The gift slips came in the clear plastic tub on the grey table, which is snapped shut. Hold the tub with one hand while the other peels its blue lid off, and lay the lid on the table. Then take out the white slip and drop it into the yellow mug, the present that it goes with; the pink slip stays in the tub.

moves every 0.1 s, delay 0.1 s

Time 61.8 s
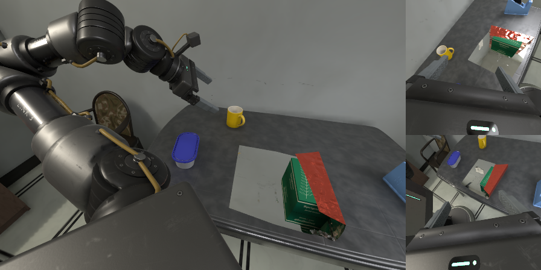C538 R596538261463564568589503545110e624526160 L506555366572562531513533406110e396528337

hold
R494508506501501500500 L499504502497497501500
R485520515502503500500 L496511505492492502500
R480528521503505501500 L495516507488488503500
R478530522504505501500 L494517508486487504500
R478529522504505501500 L494516507487488504500
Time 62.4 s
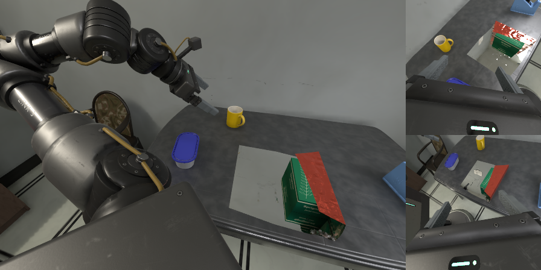C538 R589547268466561571591503541110e626531163 L504560368566568532524521405110e398525338

R477529521504505500500 L494516506488488503500
R477529521504505500500 L493517506488487503500
R477530522504505501500 L493517507488486504500
R478529522504505501500 L493516506489486504500
R479529521503505501500 L492516506490487504500
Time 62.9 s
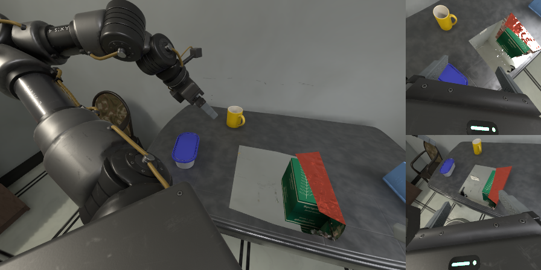C538 R577563280473556578595501532110e629541175 L501569371554579529545502411110e402520340

R478529521503505500500 L491516505490486504500
R477530522504505500500 L491516505490485505500
R478529522504505500500 L491516505490486505500
R479530522504505501500e493524535 L491516505491486505500
R478529521504505501500 L489515505491485505500
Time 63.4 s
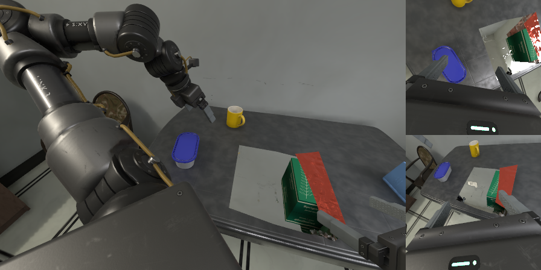C538 R565579292480551584597500523110e627552194 L496578374540588526567491426110e408515344

R477530521503505500500 L489515504492485505500
R478529521503505500500 L489515504493485505500
R478530521504505501500 L488515504493484505500
R479529521504505501500 L488514503493484505500
R479529521504505500500 L488514503494484506500
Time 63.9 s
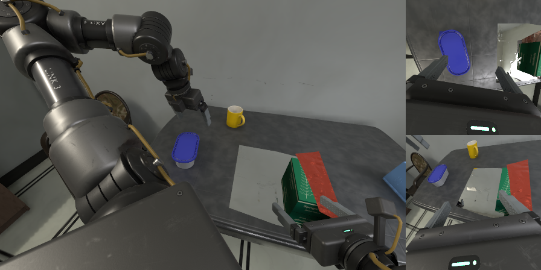C538 R554595303487545588599500514110e621569212 L490586377525594522586489450110e414512347

R478530521504505500500 L487514503494484506500
R478529521504505501500 L487514503495484506500
R477529521504505501500e467564500 L487516503495484507500
R478529521504505500500e464558497 L488518502496484506500
R485522515503504500500e471543496 L490522502497487505500
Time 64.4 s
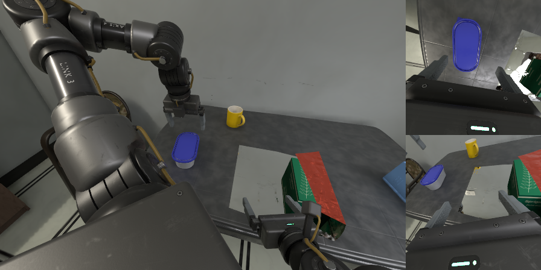C538 R541610315495539592600500505110e606599219 L484594378508598516598496479110e420510351

Re485522496 L492526502497491504500
R500501501 L495531501498495502500
L499537501
L500530501
L500514501
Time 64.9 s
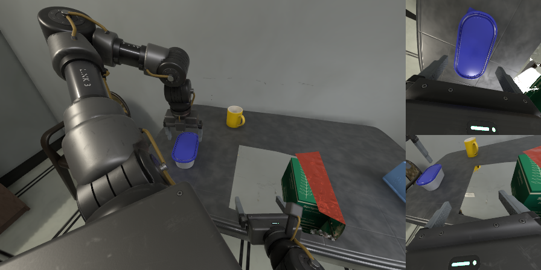C538 R539615318498537593600500503110e598611218 L481610379502599513600500491110e424517359

R500499500500500500500
hold
L500499499
hold
L500508500
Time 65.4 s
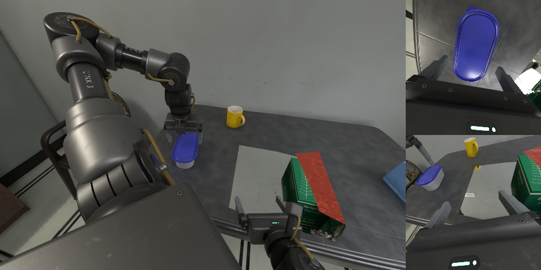C538 R539615318498537593600500503110e598611218 L481612379502599514600500491110e425520360

L499519499
L499524498
L499518499
L500514499
L500511500
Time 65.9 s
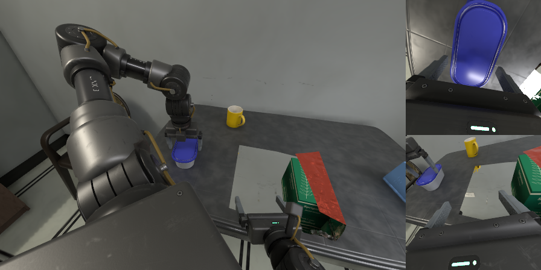C538 R539615318498537593600500503110e598611218 L480622379502599514600500491110e425526363

L500509500
L500504500
hold
L500499499500500500460
L500499500500500500460
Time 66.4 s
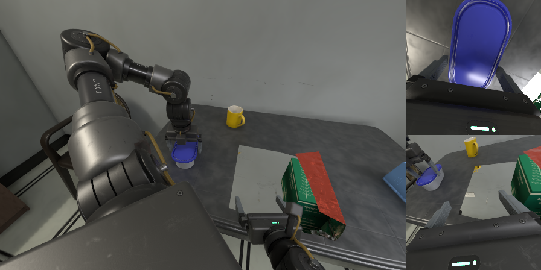C538 R539615318498537593600500503110e598611218 L480624379502599514600500491110e425528364

L500500500500500500460
L500500500500500500490
L500500500500500500490
L500500500500500500490
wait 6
L502488499
L506476497
L516472490e514478499
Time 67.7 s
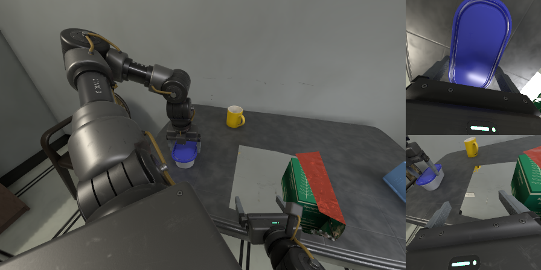C538 R539615318498538593600500503110e598611218 L481622379502599513600500491101e425527364

L527476483500498500500e528472503
L532482480e535474505
L533486480500498500500e537478505
L534488480500498500500
L537490478500498500500
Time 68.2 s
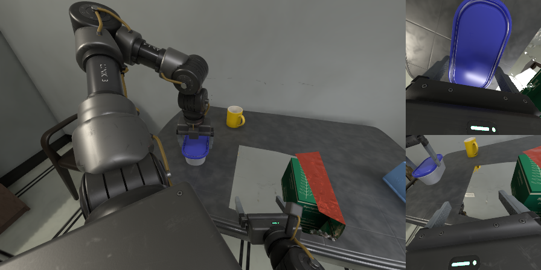C538 R539615318498537593600500502110e598611218 L493611371501599514600500493101e439514365

L541493475500498499500
L544496473499497499500e557479497
L544498473499497499500e558484495
L543499475499497500500e556488493
L541499476e549498496
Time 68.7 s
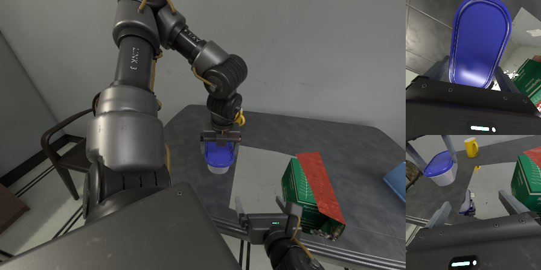C538 R539615318498537593600500502110e598611218 L515608358500599514600501498101e469502364

R500500502 L540499476500498499500e543509501
R500501514 L539500477500497499500e540515503
R499501528 L536500480500497499500e537512499
R499502534 L522500487e523506497
R499502534
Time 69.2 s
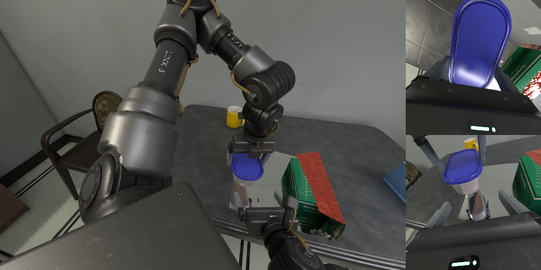C538 R539615324498537593600500502110e596610221 L536608345499599514600500502101e493505363

R498501530
R498500526
R499500521
R500500516
R500499509
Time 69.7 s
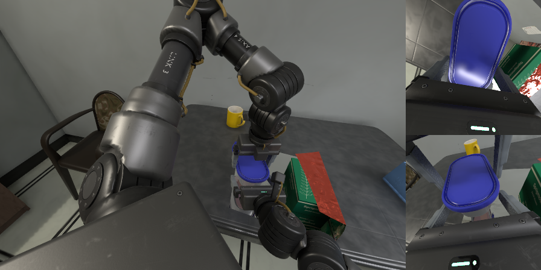C538 R538616339498538593600500503110e590607231 L538608344500599514600500503101e495506362

hold
hold
R500500499500500500460
R500500500500500500460
R500500500500500500460
R500500500500500500460
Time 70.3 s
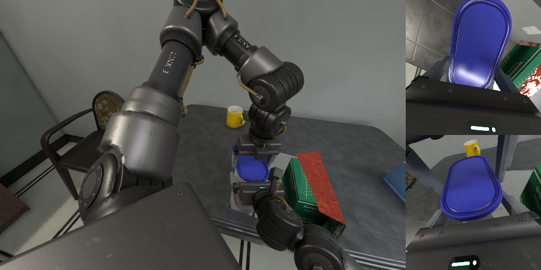C538 R538616342498537593600500503107e589606232 L538608344500599514600500503101e495506363

R500500499500500500460
R500500499500500500460
R500500500500500500490
R499500500500500500490
R499500500500500500490
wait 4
L501497500499500500500
L501495500497500500500
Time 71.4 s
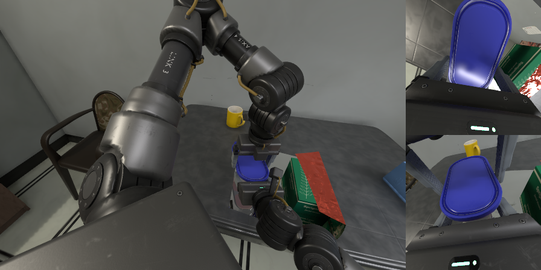C538 R538616342498537593600500502082e589606232 L538608344500599514600500502101e495506362

L501494499496500500500
L501493499495500499500
L501491499494500499500
L500491499495500499500
R500500500 L500491499497500500500
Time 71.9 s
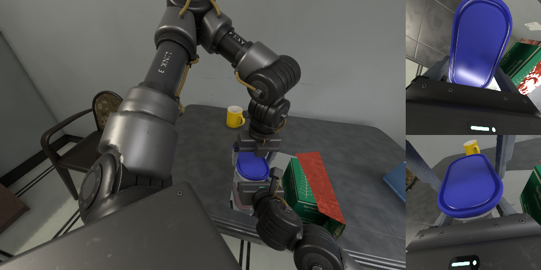C538 R538616342498537593600500502082e589606232 L538606344500600507600500502101e491506364

L501490499498500500500
L500489500500500501500
L499489500503500501500
L499492500
hold
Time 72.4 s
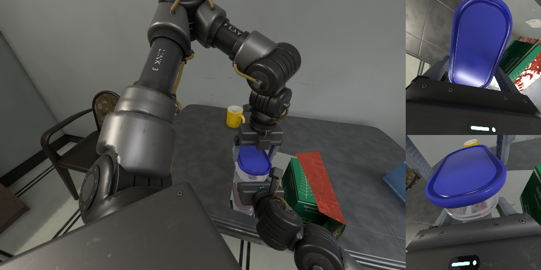C538 R538616342498538593600500503082e589606232 L538600344500600506600500502101e488503363

hold
hold
L492499519500501500500
L483498539501503499500
L478499548501503499500
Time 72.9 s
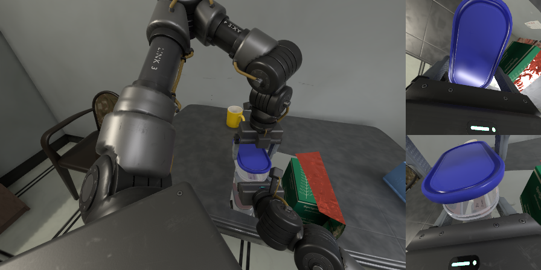C538 R538616342498538593600500502082e589606233 L537599347499600507600501502101e485503363

L478499549501503500500e464516513
L480498547501503501500e471510507
L480498547502503500500e474504502
L479498548502503500500e477504501
L479499547502504500500
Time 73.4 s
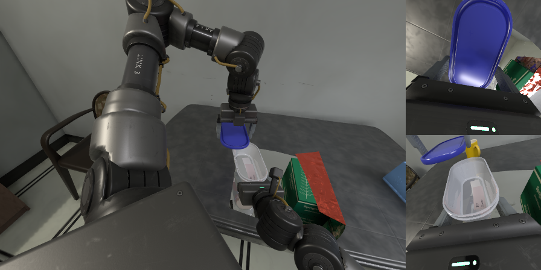C538 R538616342498538593600500502082e589606232 L526599372501600507600500496101e467509368

L482505541
L486511534502502500500
L489519526
L492527518501502500500
L496536510
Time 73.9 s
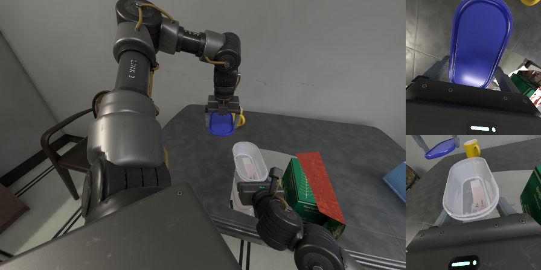C538 R538616342498538593600500502082e589606232 L517603393501600509600500491101e460515371

L499542504
L500544501
L500543500
L500537499
L500529499
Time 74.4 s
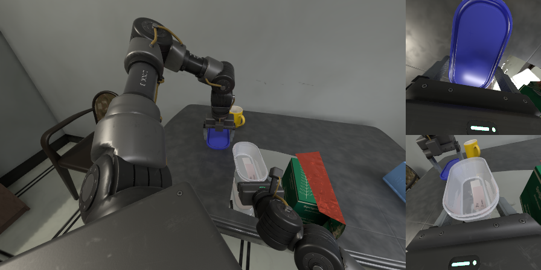C538 R538616342498538593600500502082e589606232 L516625396501600509599500490101e464525375

L500520499
L500513500500500500510
L500506500
hold
hold
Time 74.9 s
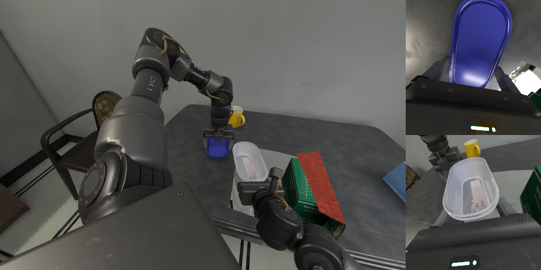C538 R538616342498538593600500502082e589606232 L516636395501600509599500490110e467530377

hold
hold
L501480497e493494498
L503459494500499500500
L505448490
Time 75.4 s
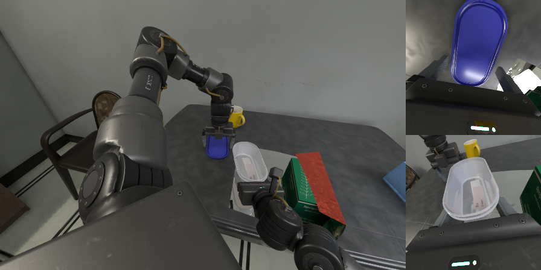C538 R538616342498538593600500502082e589606232 L516630394501600509600500490110e465529376

L506447486501498500500
L508451483
L510455480501498501500
L513462475501498501500
L516470469501497501500
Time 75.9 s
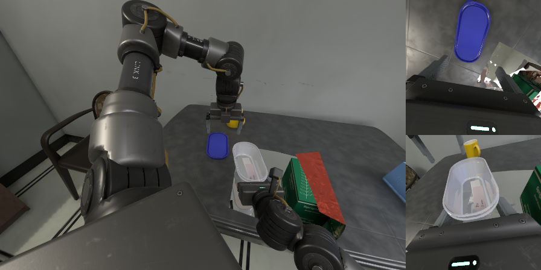C538 R538616342498538593600500502082e589606232 L520605386501599511600500494110e463515371

L519480462500497500500
L521488457500497500500
L523495454501497500500e530485490
L524499452501497500500e536487489
L522503455500497500500e537489489
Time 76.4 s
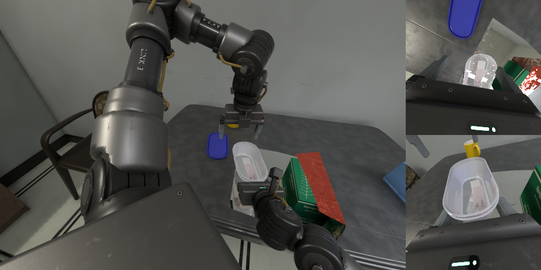C538 R538616342498538593600500502082e589606232 L531597365500599514600500499110e474504365

L519508462500497500500e534498494
L512518475e528512503
L505527490e519519508
L501528498e512518509
L500522500
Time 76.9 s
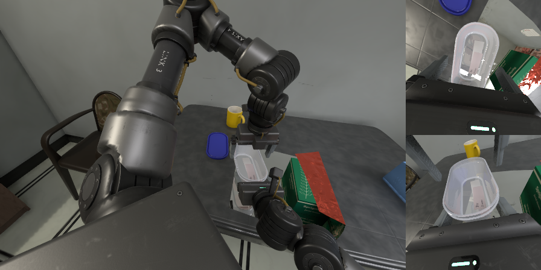C538 R538616342498538593600500502082e589606232 L538605351499599514600500503110e490505364

L500511499
L500504499
hold
L500500500500500500460
L500499500500500500460
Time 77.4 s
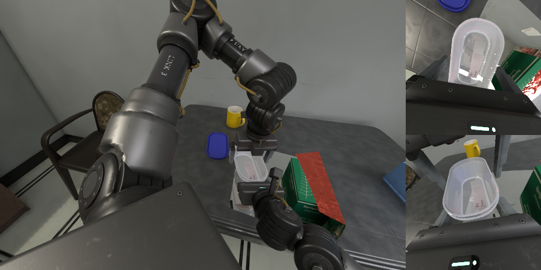C538 R538616342498538593600500502082e589606232 L538610351500599514600500502110e492509365

L500499500500500500460
L500500500500500500460
L500500500500500500490
L500500500500500500490
L500500500500500500490
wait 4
R499499499500499500528
hold
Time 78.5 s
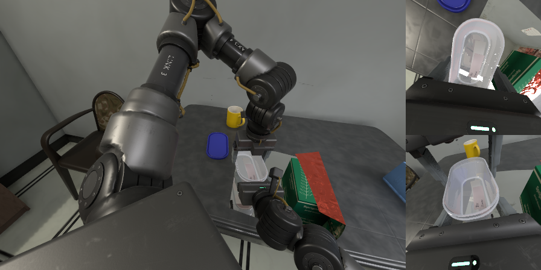C538 R538616342498538593600500502082e589606232 L538610351500599514600500502091e492509365

hold
R501500500
hold
hold
hold
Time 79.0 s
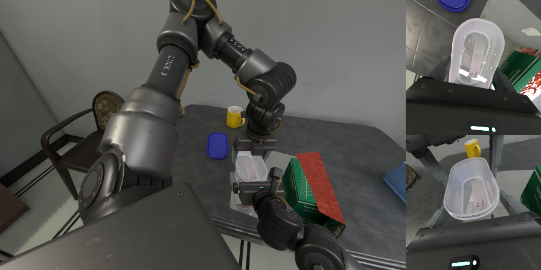C538 R538616342497538593600500503110e589606232 L538610351500599514600500502091e492509365

hold
R500499491
R501497476
R501496465 L498498505
R501495463 L495495515
R501492467500496500500 L485495523500501500500
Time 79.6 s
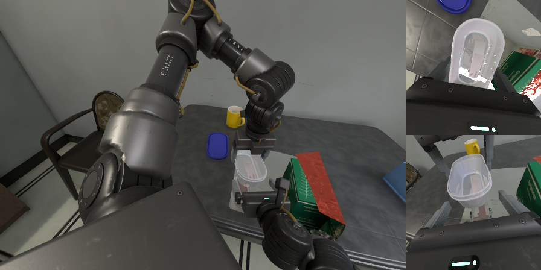C538 R539615331497538593600500503110e593607227 L537610353499599514600500502091e491509366

R501488471499492499500 L470498524500502500500
R502484473498488499500 L459501523501502500500
R502481475497485499500 L454501522501503500500
R503480476497483499500 L452501523500503500500e443514504
R503480477496483499500 L451503524500503500500e442509498
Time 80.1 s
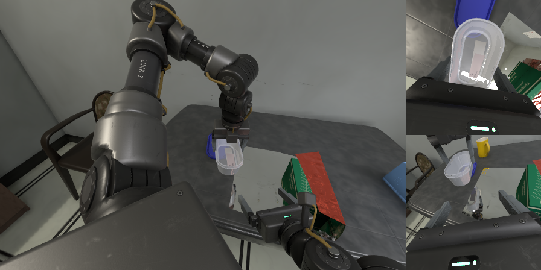C538 R539607316480540590598499522110e603603219 L519609365501599514600500498091e469514371

R503480477496483499500 L451505524500503501500e446506493
R503479477496482499500 L454506523501503501500e451507491
R503479476497482499500 L459508521501502501500e457510491
R503479476497482499500 L464510520501502500500e464510491
R502484481497487499500 L467513520e469512492
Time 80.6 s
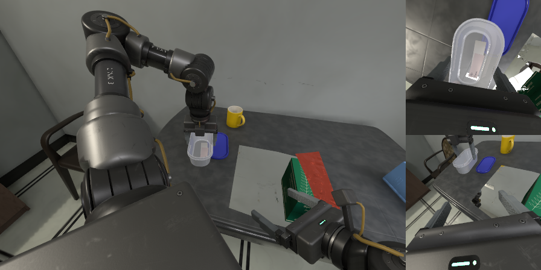C538 R541596304455545577586499551110e617584212 L495613377501599513600500493091e440519368

R501491490498493500500 L466516520500502501500e472512492
L471520517
L481521512
L490519506501500500500
R501500500 L496515502
